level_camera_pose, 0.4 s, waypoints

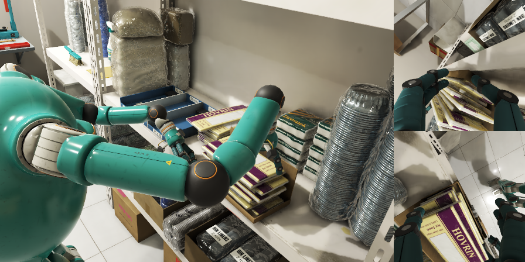R 197 547 727, 0 100 1, -97 0 -23, 126, tips 0 -76 145, 12 74 146, -12 74 146. L 17 685 951, 60 57 -56, 37 42 83, 42, tips 0 31 146, 12 -28 147, -12 -28 147. Base. Camera 1564, 3 50 87, 100 -5 0
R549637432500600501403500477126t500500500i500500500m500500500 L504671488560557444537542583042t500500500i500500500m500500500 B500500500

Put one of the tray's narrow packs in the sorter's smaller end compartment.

Ri500500501 L504671486559557443538543582024t500491498
